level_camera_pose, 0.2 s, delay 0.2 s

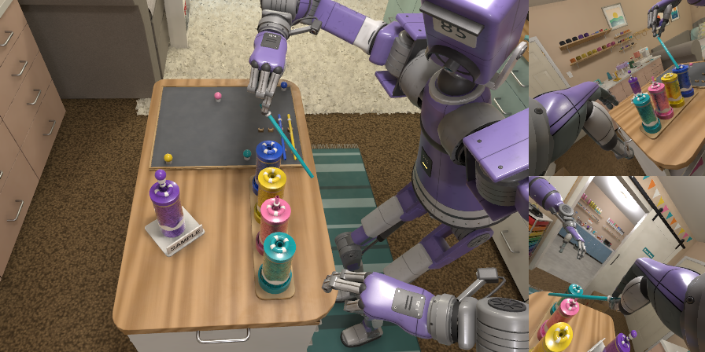R 26 506 604, -14 88 -44, -12 -46 -88, 0, tips 15 36 124, 16 56 126, 6 44 68, -10 42 60. L 183 625 270, -29 91 30, 89 37 -27, 85, tips 15 4 124, 24 -97 125, 7 -97 125, -10 -40 66. Base. Camera 849, 4 76 64, 100 -5 0
R507627401486588456488454412000t500500500i500500500m500500500r500500500 L546656317471591530589537473085t500500500i500500500m500500500r500500500 B500500500

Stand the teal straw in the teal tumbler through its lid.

R509622387477585453517456412000t501505498i500496499
